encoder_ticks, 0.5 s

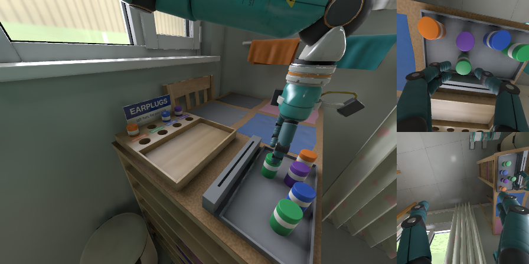R joints 118 74 -70 88 -64 114 137, 428 -270 465, 0 0 -100, 0 100 0, 126, tips 0 -75 146, 12 74 147, -12 74 147. L joints 86 45 -82 94 -94 77 -100, 466 107 85, 0 0 -100, -97 -23 0, 43, tips 0 30 145, 12 -29 146, -12 -29 147. Torso joints 481. Base. Head 46 31. Camera 171 64 278, 59 61 -52, 72 -70 0
3387,2888,1247,3051,1318,3344,3605,126,0,-75,146,12,74,147,-12,74,147,3024,2564,1117,3123,978,2927,913,43,0,30,145,12,-29,146,-12,-29,147,481,0,0,2048,2569,2406

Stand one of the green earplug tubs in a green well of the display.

3387,2888,1247,3051,1318,3344,3605,126,0,-75,146,12,74,147,-12,74,147,3002,2552,1105,3117,954,2907,918,43,0,30,145,12,-30,146,-12,-29,147,481,0,0,2048,2569,2406
